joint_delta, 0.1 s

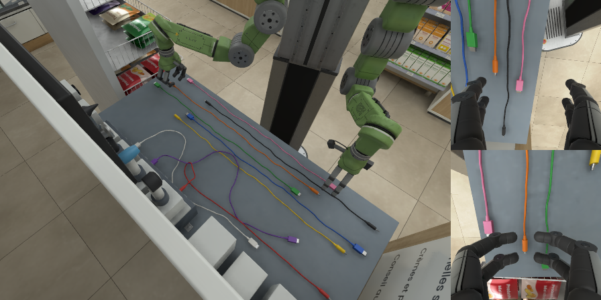R joints 78 -17 33 90 130 134 71, 152 -525 44, 0 1 -100, 95 -32 0, 23, tips 19 -20 130, 18 20 131, -18 20 130, -18 -19 131. L joints 9 -5 -8 129 115 154 91, 350 237 69, 0 0 -100, -96 26 0, 126, tips 18 74 147, 18 -74 147, -18 -74 147, -18 74 147. Torso joints 836. Base. Camera 835 13 821, -48 -20 -85, -39 92 1

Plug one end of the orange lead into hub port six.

R507505492499506487512501t500500500i500500500m500500500r500500500 B500500500
